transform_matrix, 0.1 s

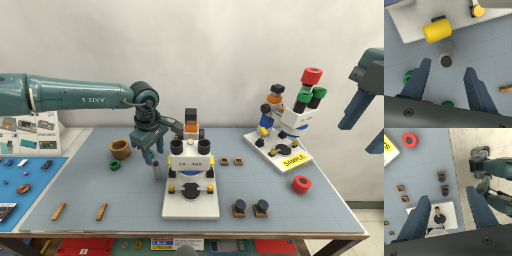R 324 -290 1155, 0 1 -100, -100 0 0, 50. L 497 104 933, 1 0 -100, -86 52 0, 47. Base. Head -2 38. Camera 116 -3 1334, 79 -3 -61, -3 -100 0
right matrix: 0.005 -1.000 0.000 0.324 -1.000 -0.005 0.010 -0.290 -0.010 0.000 -1.000 1.155; gripper: 0.050
left matrix: -0.516 -0.857 0.006 0.497 -0.857 0.516 0.003 0.104 -0.006 -0.004 -1.000 0.933; gripper: 0.047
base: 0.000 0.000 0.000
head: -0.033 0.655

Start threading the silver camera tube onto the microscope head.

right matrix: 0.005 -1.000 0.000 0.324 -1.000 -0.005 0.010 -0.290 -0.010 0.000 -1.000 1.154
left matrix: -0.516 -0.856 0.007 0.499 -0.856 0.516 0.003 0.105 -0.006 -0.004 -1.000 0.920
